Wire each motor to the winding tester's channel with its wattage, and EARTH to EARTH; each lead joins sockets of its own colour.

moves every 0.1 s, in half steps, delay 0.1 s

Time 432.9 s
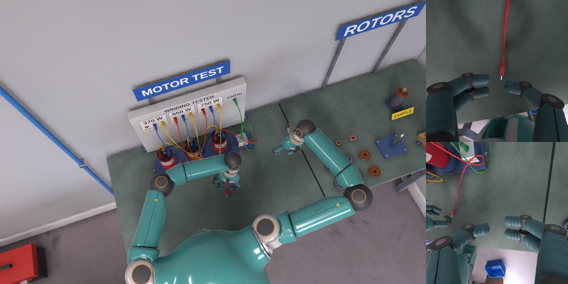C564 R558840397478598503593520530022t500480630i512519631m488519630e606784329 L495876367486597482596509473022t500520629i512481630m488481630e434807350

L500510500
hold
hold
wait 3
L504508502
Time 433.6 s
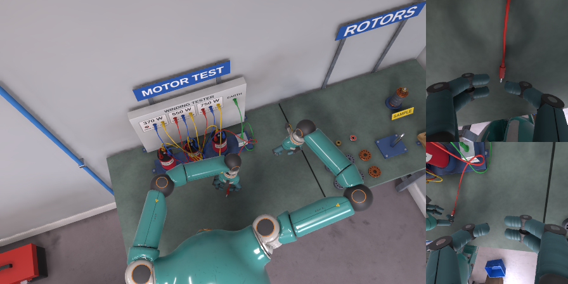C564 R558840397478598503593520530022t500480630i512519631m488519630e606784329 L495878367486597482596509473022t500520629i512481630m488481630e434809350

L508518504500502500500
L510526506
L510526506500502500500
L506528502
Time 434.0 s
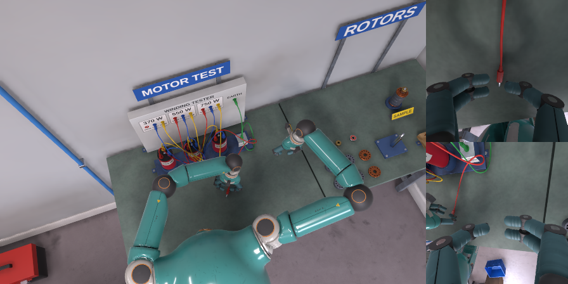C564 R558840397478598503593520530022t500480630i512519631m488519630e606784329 L496881368486597483596509472022t500520629i512481630m488481630e436811350

L500530500
L500526496
L500520494
L498514494
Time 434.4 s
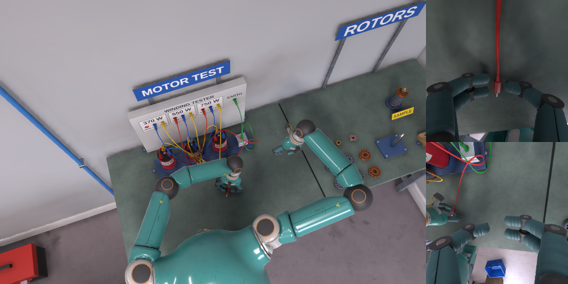C564 R558840397478598503593520530022t500480630i512519631m488519630e606784329 L497887368486597483595509471022t500520629i512481630m488481630e438815349

L498510496
L498508498i500500501
hold
L498506500t500501502
L498504502t500498501i500503501m500504500
Lt500497501i500504501m500505500
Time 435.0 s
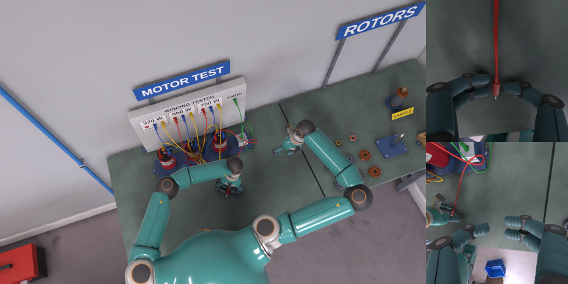C564 R558840397478598503593520530022t500480630i512519631m488519630e606784329 L497888368486598483595508471022t500519628i512481630m488481630e437815349

Lt500496501i500504501
Lt500497501i500504501m500505500
L500504500t500497501i500504501m500505500
Li500504501m500505500
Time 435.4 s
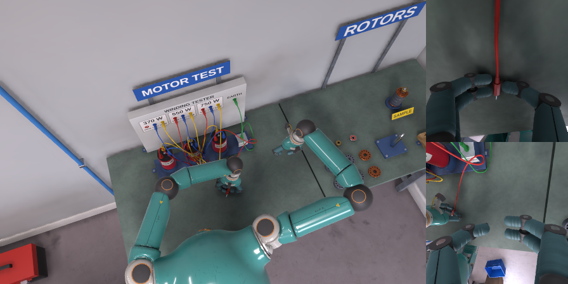C564 R558840397478598503593520530022t500480630i512519631m488519630e606784329 L497888368486598483595509471013t500516629i512485630m488486630e437815349

Lt500497500i500504501m500505500
L498502500t500499500i500504501m500500501
Lt500502500i500504501m500499500
Lt500501500i500499501m500501500
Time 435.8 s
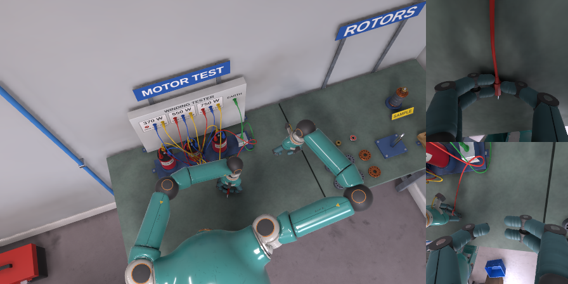C564 R558840397478598503593520530022t500480630i512519631m488519630e606784329 L497888368486598483595509471007t500514629i512489630m488490631e438815349

Lt500496498i500501499m500504498
Lt500492496i500503498m500507497
Lt500491495i500505497m500508496
Li500506497
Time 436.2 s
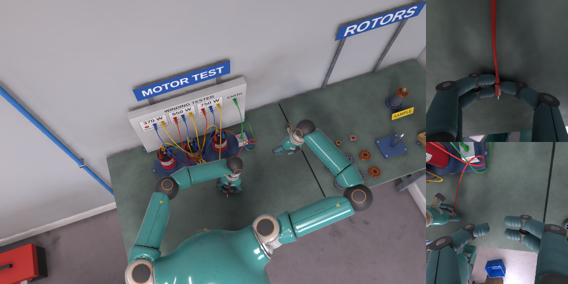C564 R558840397478598503593520530022t500480630i512519631m488519630e606784329 L497888368486598483595509471006t500513629i512490629m488490631e437815349

L500502500t500492496
Lm500508496
hold
Lt500489494i500508497m500510495
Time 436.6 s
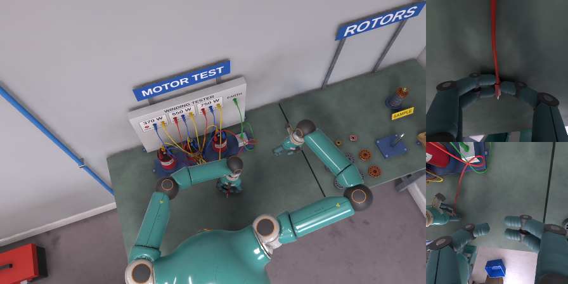C564 R558840397478598503593520530022t500480630i512519631m488519630e606784329 L497888368486597483595509471005t500513629i512491629m488490631e438815349

L500498500t500483489i500513493m500515491
L500492500t500479484i500516490m500519488
L500482500t500480486i500515491m500518489
L498472500500498500500t500483488i500512493m500516491
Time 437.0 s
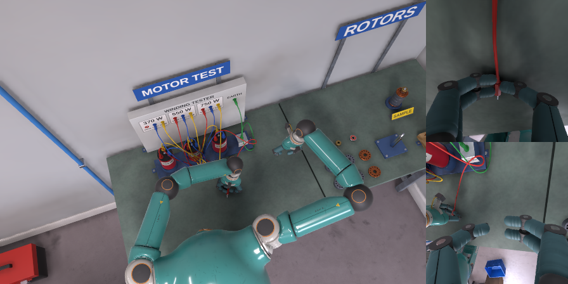C564 R558840397478598503593520530022t500480630i512519631m488519630e606784329 L497887368486597483595509471004t500512629i512492629m488490631e438815349

L490460502502490500500t500484489i500511494
L484450506506478498500
L472442508510460496500
L460438510514446496500
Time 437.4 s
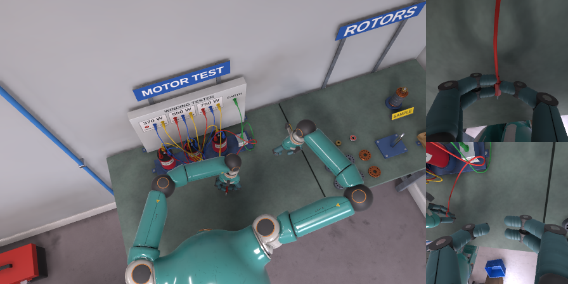C564 R558840397478598503593520530022t500480630i512519631m488519630e606784329 L495879369488598484597509479004t500512630i512492629m488490631e433810350

L454434512514434494500
L450434511514428492500
L450432513512422490500
L450434513510420488500
